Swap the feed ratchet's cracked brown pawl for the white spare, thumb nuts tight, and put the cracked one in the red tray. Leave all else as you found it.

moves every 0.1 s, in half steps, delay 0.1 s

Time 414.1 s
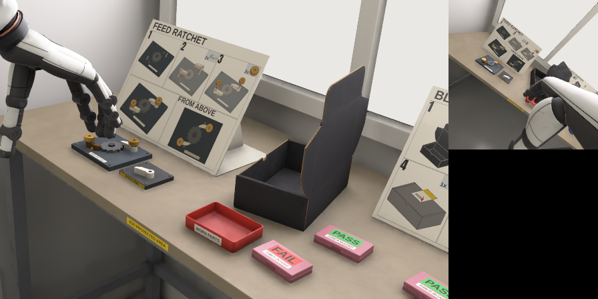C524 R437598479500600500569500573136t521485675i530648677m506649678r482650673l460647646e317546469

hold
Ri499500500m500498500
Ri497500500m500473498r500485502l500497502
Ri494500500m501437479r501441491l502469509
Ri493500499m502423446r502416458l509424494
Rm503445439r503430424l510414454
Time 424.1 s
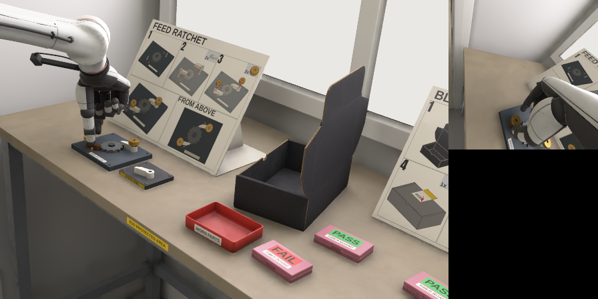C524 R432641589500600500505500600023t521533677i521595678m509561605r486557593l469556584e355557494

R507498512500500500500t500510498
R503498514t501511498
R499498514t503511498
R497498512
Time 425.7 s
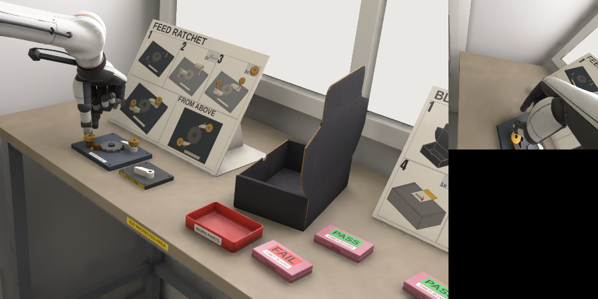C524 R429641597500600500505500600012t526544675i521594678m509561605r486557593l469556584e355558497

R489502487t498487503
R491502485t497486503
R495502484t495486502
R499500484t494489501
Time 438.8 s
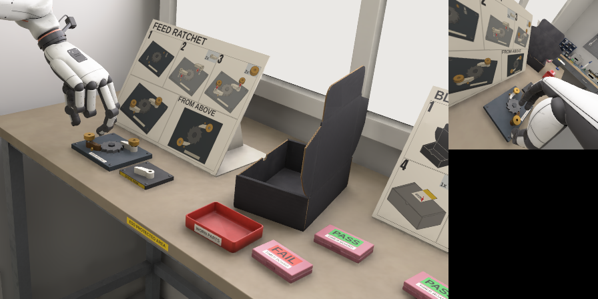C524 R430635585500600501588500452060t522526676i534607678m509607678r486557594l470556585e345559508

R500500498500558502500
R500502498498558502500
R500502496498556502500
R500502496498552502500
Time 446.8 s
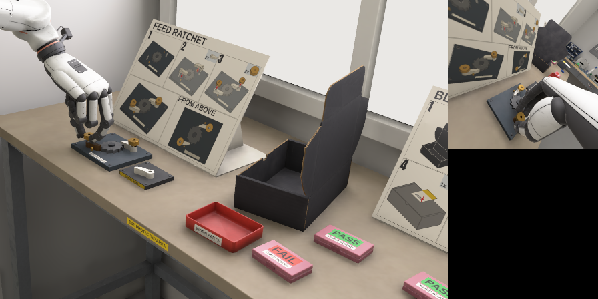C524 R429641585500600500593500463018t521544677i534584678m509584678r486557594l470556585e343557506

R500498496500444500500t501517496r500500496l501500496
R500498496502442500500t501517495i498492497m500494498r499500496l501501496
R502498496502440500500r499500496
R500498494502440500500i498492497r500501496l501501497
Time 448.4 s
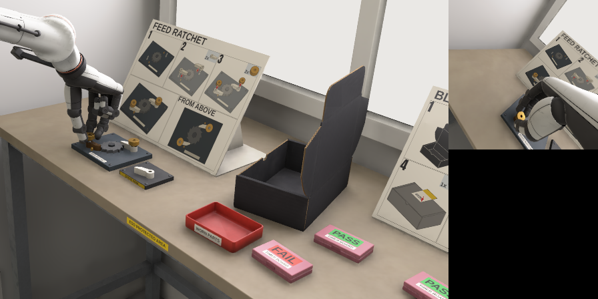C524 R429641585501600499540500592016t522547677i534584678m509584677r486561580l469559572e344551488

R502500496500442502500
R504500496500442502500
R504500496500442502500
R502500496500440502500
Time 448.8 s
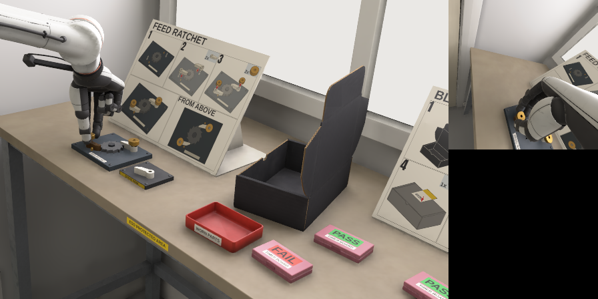C524 R430641585501600500498500600016t523548677i534585678m509584678r486561579l469559572e353555492

R502500496500442502500t499515496i498490497
R502500496498442502500
R502500498498440502500
R502500498498440502500
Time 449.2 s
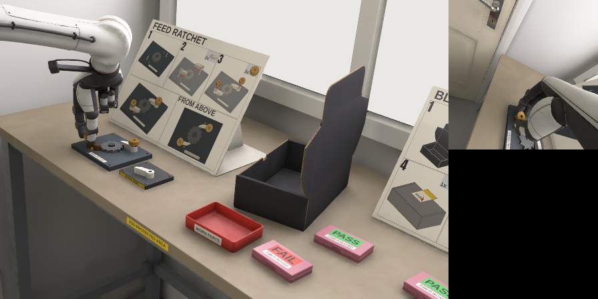C524 R430641585501600500456500590016t521548677i534585678m509585678r486561579l469559572e364563499

R502500498498442502500
R502500498498442502500
R502500498496442502500
R502498498496452502500
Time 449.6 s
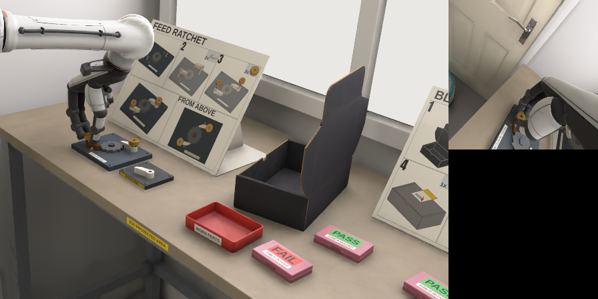C524 R430641585501600501422500562016t521548677i534584678m509585678r486561579l469559572e375576507

R500494498496472500500t502514496m500492496
R500490496498486500500
R500484496498490500500
R502484498498494500500
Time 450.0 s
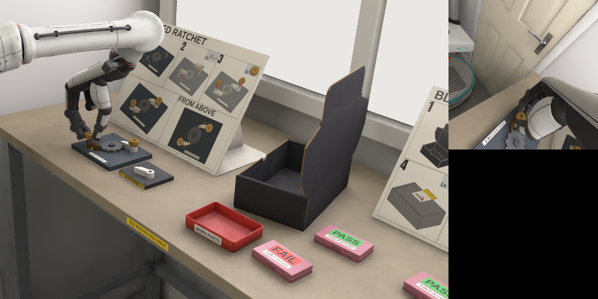C524 R430640585501600501409500541016t521548677i534584678m509585678r486561579l469559572e380586514

R498488500
hold
R498496496
hold
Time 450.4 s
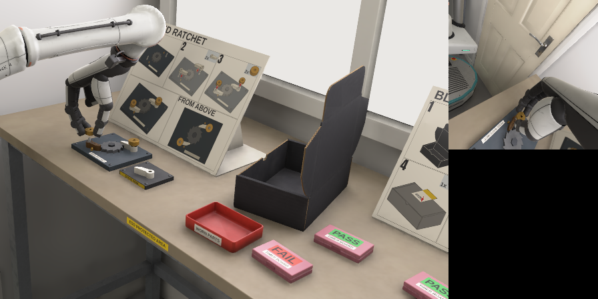C524 R430638585501600500408500538016t521548677i534584678m509585677r486561579l469559572e381589515

hold
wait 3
R496500498
hold
R498498498500498500500
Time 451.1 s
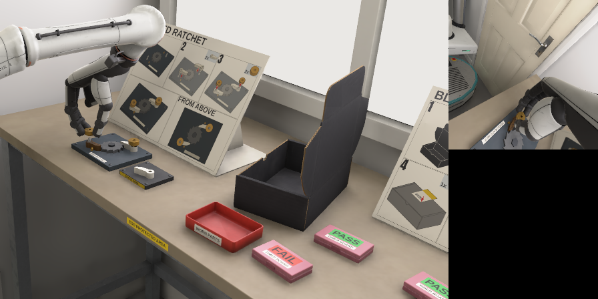C524 R430638585500600500408500538016t521548677i534584678m509585677r486561579l469559572e381589515

hold
hold
R503494514500520500500
R510490531500540500500
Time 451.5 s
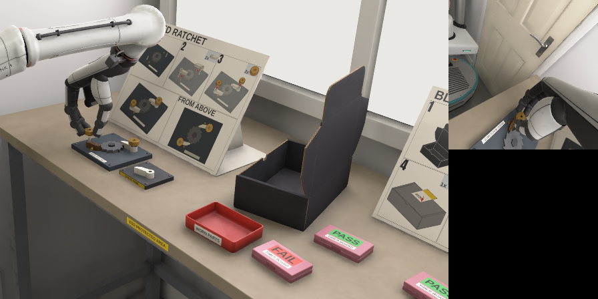C524 R430638585500600500408500539016t521548677i534584678m509585677r486561579l469559572e381590515

R514490539502550500500
R517494543504554500500
R517498543504554498500
R514504539504550498500t503515496i498490497
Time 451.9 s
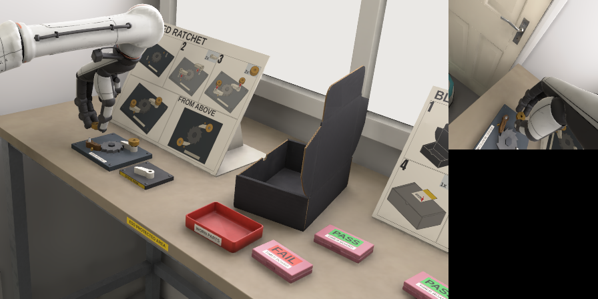C524 R433637594499600498429500570016t521548677i534584678m509585677r486561579l469559572e380586514

R510520525504532496500
R505534512504516496500
R502534504
R500524500504502498500
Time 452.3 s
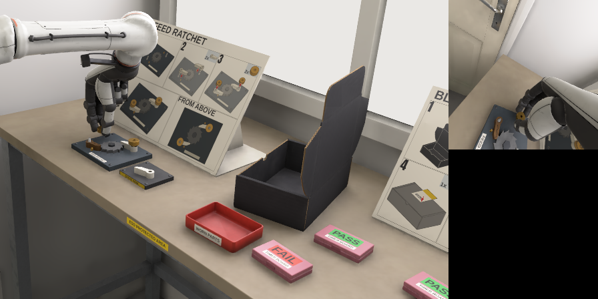C524 R435643599499600498445501583016t522547677i534584678m509585677r486561579l469559572e376581512

R500510498
hold
hold
hold
hold
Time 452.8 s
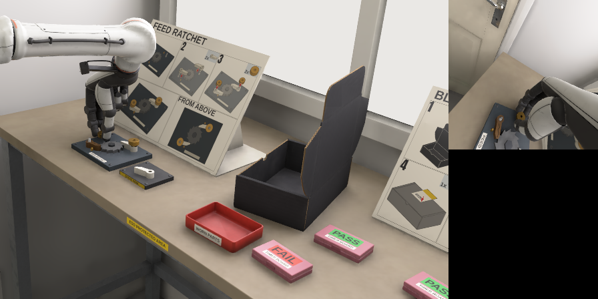C524 R435645599500600500445500584016t522547677i534584678m509585677r486561579l469559572e376579511

Rt501508498i499495498m500497499
Rt501500500i500499500m500499500
Rt500499500i500501500m500501500
Rt500499500i500502500m500502500
Rt500499500i500502500m500503500
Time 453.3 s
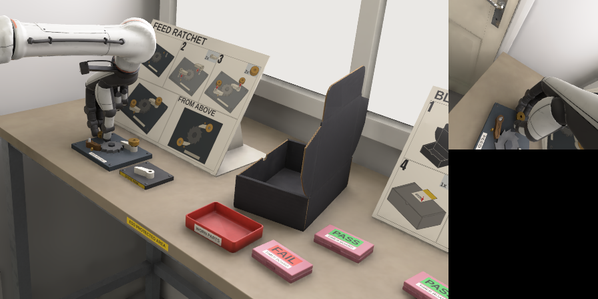C524 R435645599500600500445500584019t522545677i535585679m509586677r486561579l469559572e376579511

Rt500498500i500503500m500503500
Rt499494499i499507499m500507500r500497504l501498504
Rt499495499m500505500r500498504l500498505
Ri499504500r500497509l501497505
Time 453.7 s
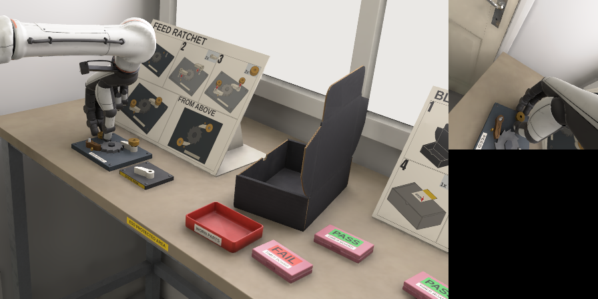C524 R435645599500600500445500584028t522541677i534590678m509591677r486560582l469558574e376579511

Rt500499500r500499506l501499506
R500488498t500501500l501500505
R500466498r500500503l500500504
R496456492500510500500t500501500r500500503
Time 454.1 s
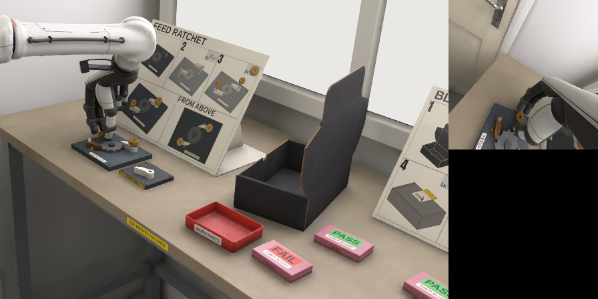C524 R435643599500600500445500584032t522540676i533593678m509593677r486558589l470556581e376579511

R491464483500530500500r500500503l500500502
R488478475502546500500r500500503l501500502
R488488471502552500500r500499502
R488496469502552500500
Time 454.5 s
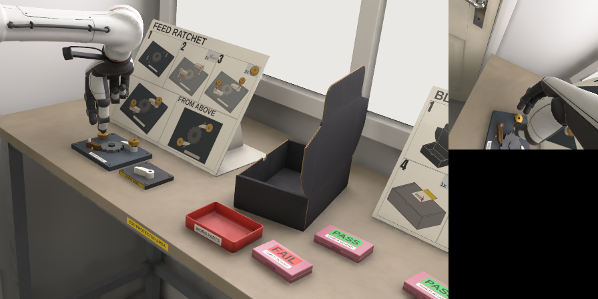C524 R434637595500600500467500594031t522541676i533593678m509593677r486558593l470556584e369570505

R486498469500552498500
R486498471500552498500
R486498473502550498500
R489498477502542498500
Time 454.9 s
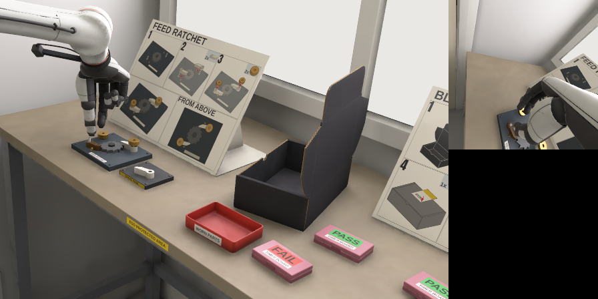C524 R431637589499600500506500600031t522541676i533593678m509593677r486557593l470556584e355557495

R491496479500534498500
R493498484498526498500
R495500488500518498500
R496500492500510498500
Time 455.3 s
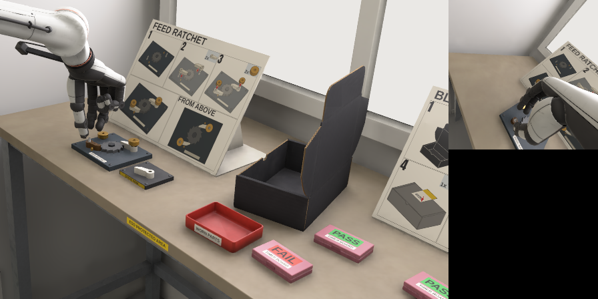C524 R430637586500600500530500595031t522541676i533593678m509593677r486557593l470556584e346552489

R498500496
hold
R500498498500500500500
hold
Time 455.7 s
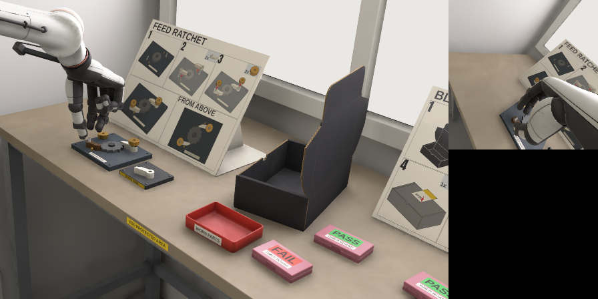C524 R429637585500600500533500594031t522541676i533593678m509593677r486557593l470556584e345551488

R498502498t500504500i500495500m500496501
R498508500
R500516500t499500500i500499500m500499500
R500522498t500504499i500497499m500498499r500500499
R500524498t500501500i500499500m500499500r499500500
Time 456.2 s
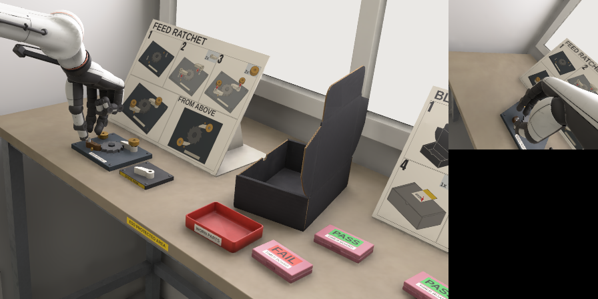C524 R429639585500600500533500594024t522544676i533589678m509590678r486557593l470556584e345552488

R498522498t500504499i500497499m500497499
R500518498t501508498i499496499m500495498r500501496l500500497
R498514498t500499500i500501500m500500501r500500501l500499500
R498508498t500497501m500502501l500500501
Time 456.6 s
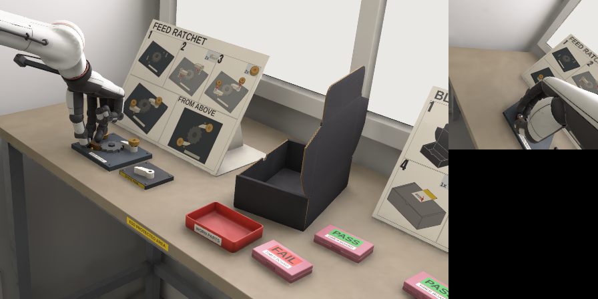C524 R429644585500600500533500594017t522548675i533586677m509587677r486557592l470556584e346552489

Rt499495502
R500500498
Rt499497501
Rt499496501
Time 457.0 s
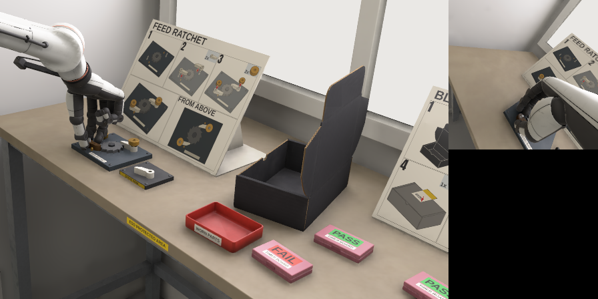C524 R429645585500600500533500594021t522546676i533588678m509589678r486557594l469556585e346552489

Rt500504500i500496500m500495500
hold
R500500496i500495500m500495500
Rt500505500i500495500m500495500
Rm500495500
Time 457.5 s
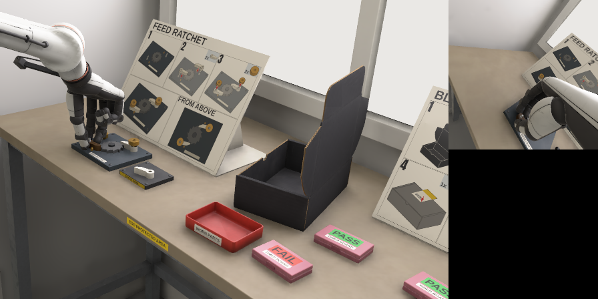C524 R429645585500600500533500594013t522549677i533583678m509583678r486557594l469556585e346552489

Rt499499500i500495500m500495500
Rt500503499i500499500m500499499
Rt500509497i499497499m500497498r500500497l501500498
Rt501516495i499496498m499495497r500500496l501500496
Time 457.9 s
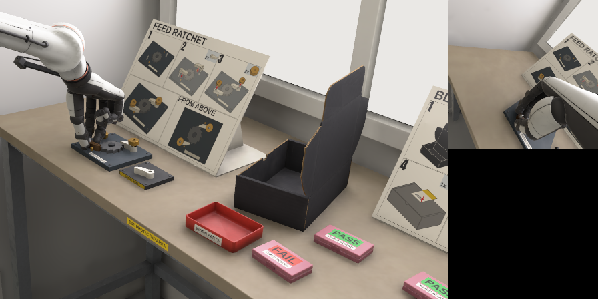C524 R429645585500600500533500594010t522549677i534580678m509581678r486557594l469556585e346552489

Rt501517495i499494498m499493497r500500496l501501496
Ri499494498r500500496l501501496
Rt501515496r500500496l501501496
Rr500501496
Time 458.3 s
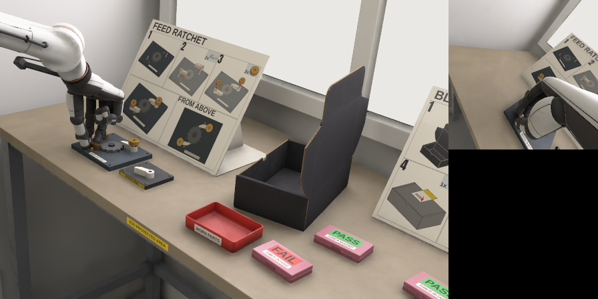C524 R429645585500600500533500594007t522552676i534580678m509580678r486557589l470557580e346552489

Rr500501496l500501497
Rr500501496l500501497
hold
R500498500r500501496l500501497
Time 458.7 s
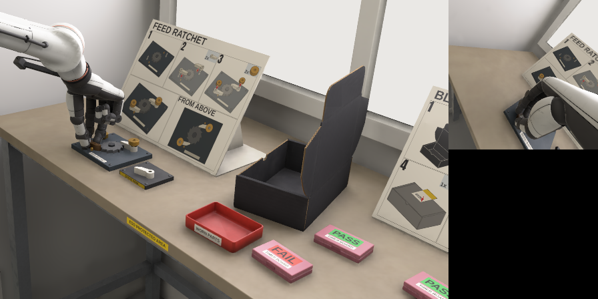C524 R429645585500600500533500594007t522552677i534580678m509580678r486558584l470558575e346552489

R500494500
R500486500
R500476500r499502499l500501499
R500460500
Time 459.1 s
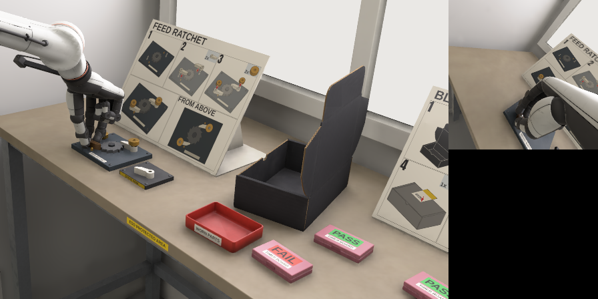C524 R429644585500600500533500594007t522552677i534580678m509580678r486558581l469559573e346552489

R500442498
R513432485500510500500r500502499
R538438462500528500500
R562456440500544500500
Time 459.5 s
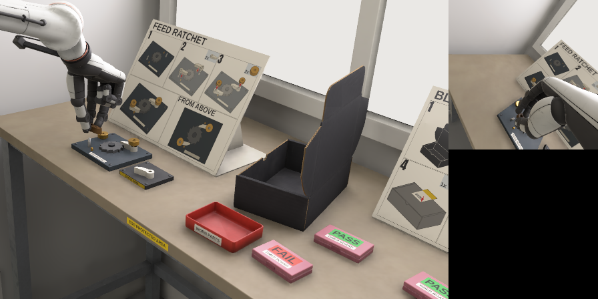C524 R432632583500600500538500592007t522552677i534580678m509581678r486561580l469560572e344551487

R574480427500550500500
R579494421500556500500
R579500423500556500500
R581500421498556498500
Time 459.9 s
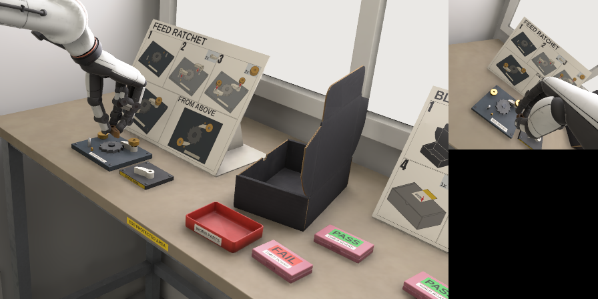C524 R447628568499600501571500571007t522552677i534580678m509581678r486561579l469560572e343550483

R581498421498556496500
R583498421498558496500
R581498423498558498500
R579500423498556498500
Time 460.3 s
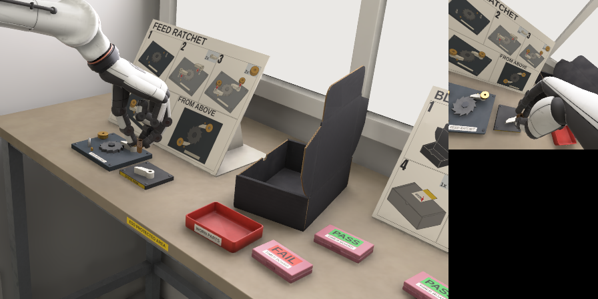C524 R465628550499600501594500535007t522552677i534580678m509581678r486561579l469560572e346551482

R581500421498556498500
R581500421496558498500
R581500423496558498500
R581498421496558498500
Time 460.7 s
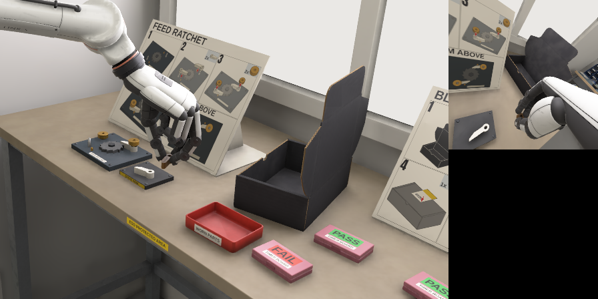C524 R482628533499600501600501493007t522552677i534580678m509581678r486561579l469560572e355554485

R581500421498556498500
R579500423498556498500
R575500425498554498500
R568502434496548498500
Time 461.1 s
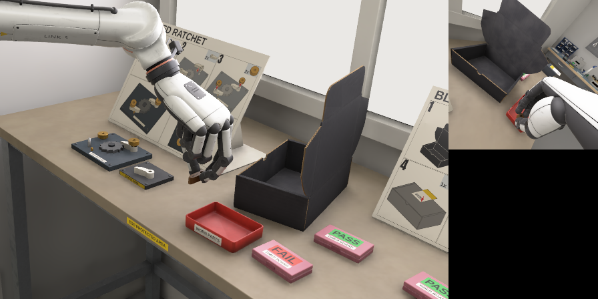C524 R500628517500600501588501453007t522552677i534580678m509581678r486561579l469560572e370563488

R562504440496544500500t500513495i498493497
R545516457498532500500
R526532472498520500500
R511536487498510498500
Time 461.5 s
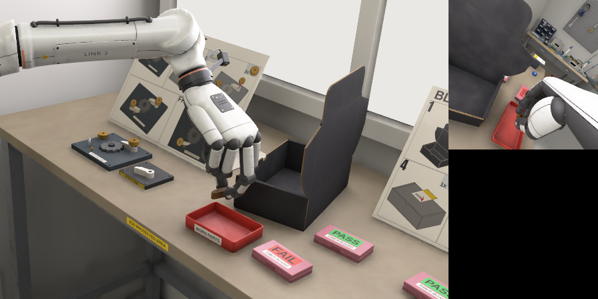C524 R512630505500600501571501430007t521552676i533580677m508581678r486561579l469560572e386579491

R502532496
R498518500
R498506502
R498500502500500500500
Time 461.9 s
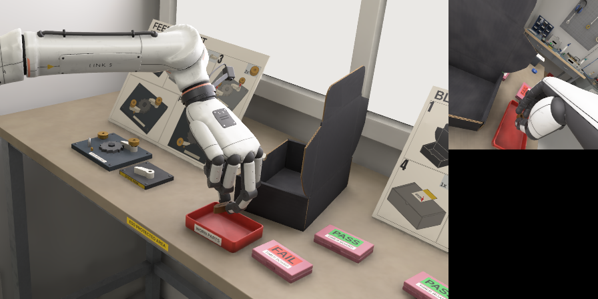C524 R513636504500600500569500428007t521552676i533579677m508581678r486561579l469560572e388581491

hold
hold
R496498498
R496502498
R492518500
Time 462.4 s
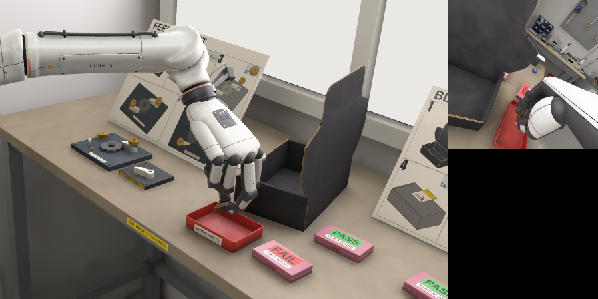C524 R513636504500600500569500428007t521552676i533579677m508581678r486561579l469560572e388581492

R488536501
R490542501
R496534500
R498524500
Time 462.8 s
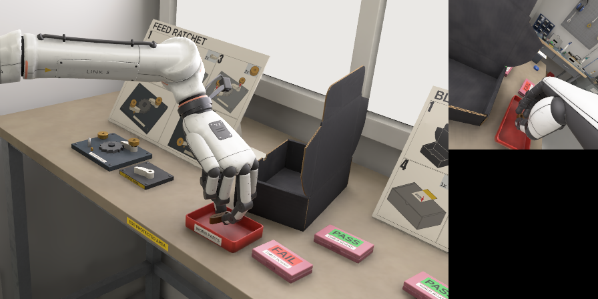C524 R511643504500600500569500428007t521552676i533579677m508581678r486561579l469560572e386579491

R498516498
R498506498
hold
hold
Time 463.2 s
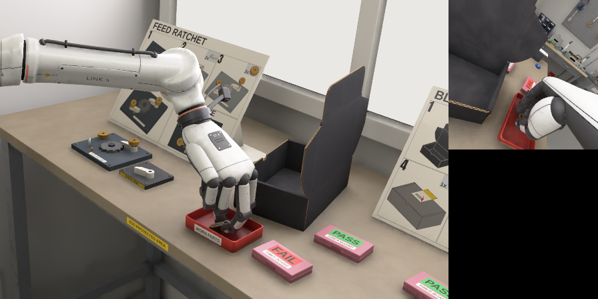C524 R511647504500600500569500428007t521552676i533579677m508581678r486561579l469560572e386579491

hold
hold
Rt501513496i499494498m500492496
R498496500
hold
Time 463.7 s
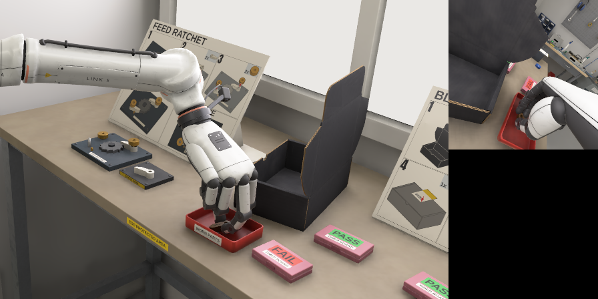C524 R511647504500600500569500428007t521552676i533579677m509581678r486561579l469560572e386579491

hold
hold
Rt500507498i499497499m500496498
Rt499500500i500499500m500499500
Rt500499500i500501500m500501500
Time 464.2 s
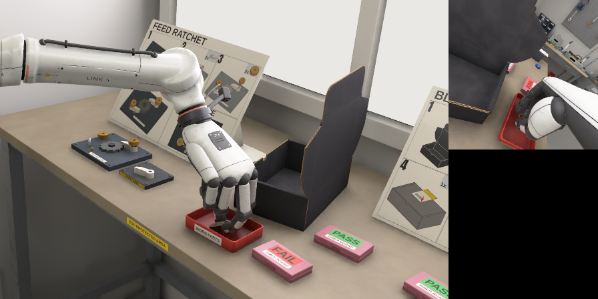C524 R511647504500600500569500428007t521552676i533580677m509581678r486561579l469560572e386579491

Rt500499500i500502500m500502500
Rt500499500i500503500m500502500
Rt500498500i500503500m500503500
Rt500495500i500506500m500506500r500497504l501497503
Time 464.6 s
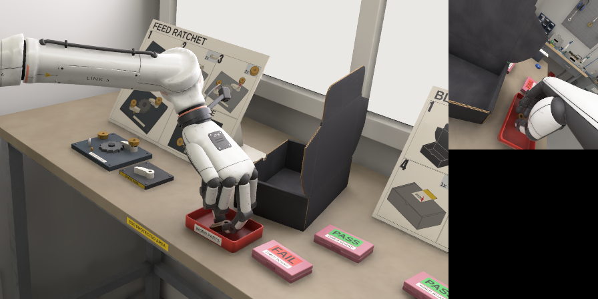C524 R511647504500600500569500428012t521549676i534582678m509583678r486561579l469560572e386579491

Rt500496500r500496505l500498504
Rm500503500r500497509l501497508
Rr500500506l500499505
R498494500r500500504
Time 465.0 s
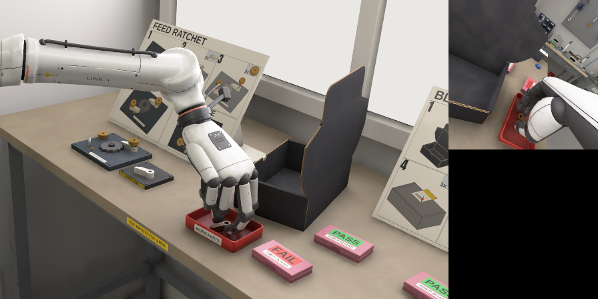C524 R511647504500600500569500428022t521545676i534588678m509588678r486557585l469557577e386579491

R496492500r500500503l501500502
R496492500r500500503l501500502
Rr500500503l501500502
Rr500500503l500500502
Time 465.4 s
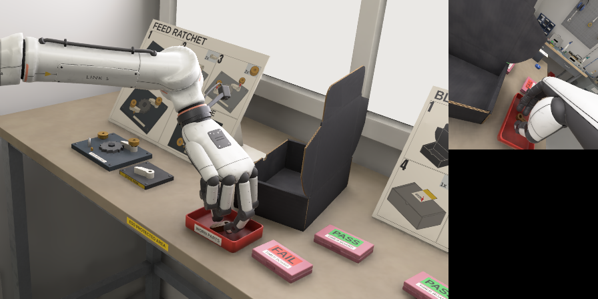C524 R511646504500600500569500428022t521545676i534588678m509588678r486557591l469556581e386579491

Rl500500502
hold
R498494500l501499501
R498484500l501499501e502488500
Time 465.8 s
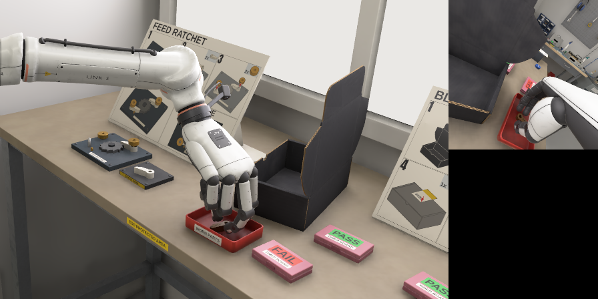C524 R511646504500600500569500428022t521545676i534588678m509588678r486557594l469556584e386579491

R498468500e502472500
R498454498e500460500
R498446498e502460500
R498446500e502460500
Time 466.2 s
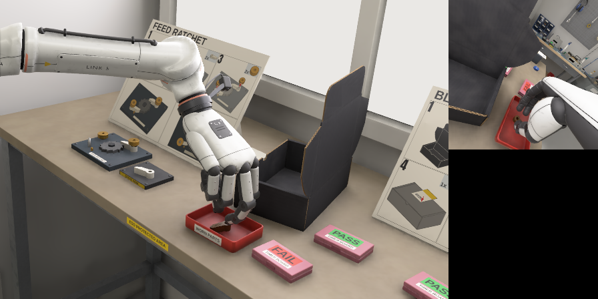C524 R511640504500600500569500428022t521545676i534588678m509588678r486557594l470555585e386574491

R498454500e502460500
R498458500e502460500
R498458498e502460500
R498458498e500460500
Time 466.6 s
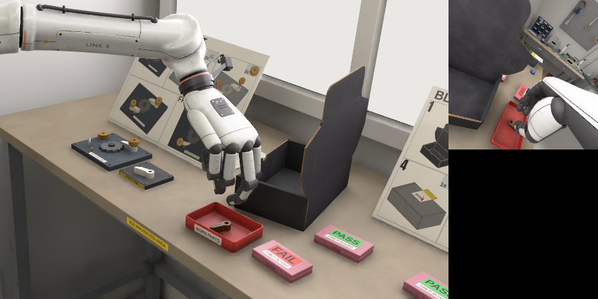C524 R511630505500600500569500428022t521545676i534588678m509588678r486557594l470555585e386564491

R498458500e500460500
R498458500e500460500
R498458500e500460500
R498462500e500460500
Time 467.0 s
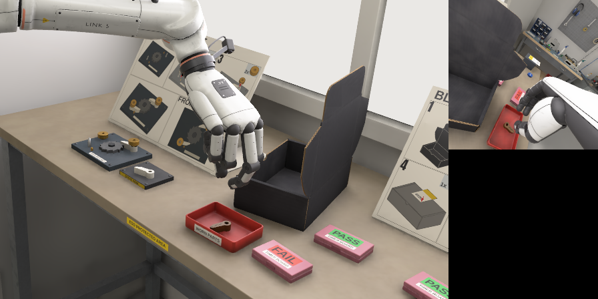C524 R511621504500600500569500428022t521545676i534588678m509588678r486557594l470555585e386555491

R498474500e500466500
hold
hold
hold
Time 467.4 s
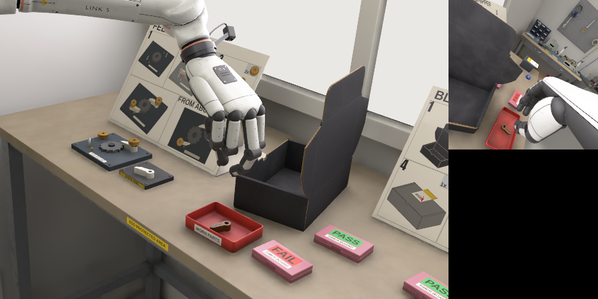C524 R511616505500600500569500428022t521545676i534588678m509588678r486557594l470555585e386549491

hold
hold
R473504524500512500500
R449510551500526500500
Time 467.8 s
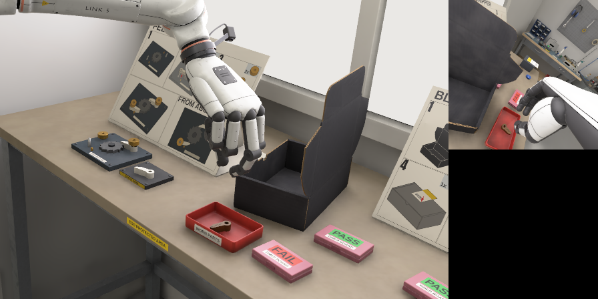C524 R511616505500600500569500428022t521545676i534588678m509588678r486557594l470555585e386549491

R429516575500534500500
R421520581500540500500
R417522587498542500500
R415522589498544502500
